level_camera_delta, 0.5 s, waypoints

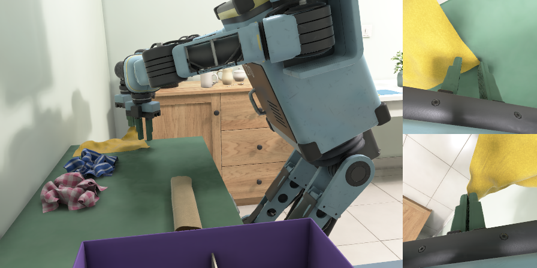R -288 336 1335, 1 100 0, -54 0 -84, 2. L -204 334 1135, 0 100 0, 88 0 -47, 26. Base. Camera 1153, -1 28 96, 100 4 0

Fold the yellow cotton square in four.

R500500500500500500501 L501522499 B500500500
